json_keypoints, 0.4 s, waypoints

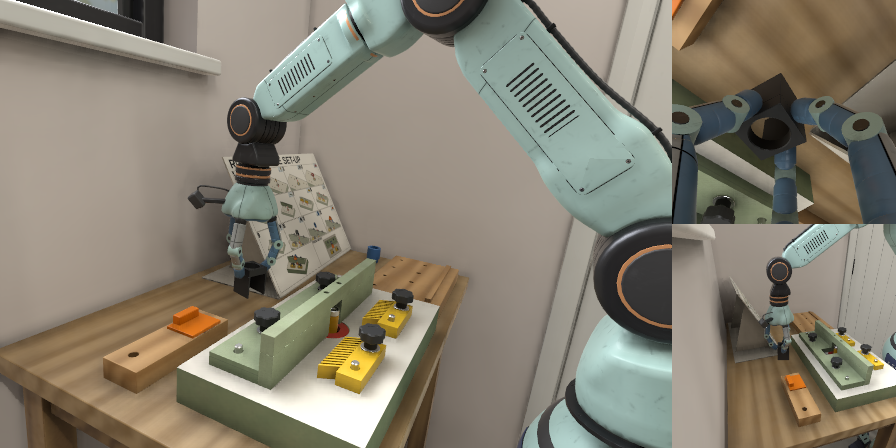R 515 -122 58, 2 2 -100, 14 -99 -1, 30, tips 0 -26 147, 12 7 148, -25 16 148. Base. Camera 167 481 312, 29 -93 -23, -94 -32 10
{"arm": {"points": [513.5, -123.8, 177.7, 511.8, -96.9, 58.1, 519.0, -146.8, 57.4], "thumb": [0.0, -26.5, 147.5], "index": [11.7, 7.5, 147.7], "middle": [-24.8, 15.7, 148.1]}, "base": [0.0, 0.0, 0.000]}

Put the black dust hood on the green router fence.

{"arm": {"points": [400.8, -85.5, 228.0, 396.5, -55.7, 110.5, 409.9, -88.9, 107.1], "thumb": [0.0, -10.4, 141.2], "index": [7.2, 4.6, 145.7], "middle": [-10.4, -3.1, 139.8]}, "base": [-0.1, 0.0, 0.000]}
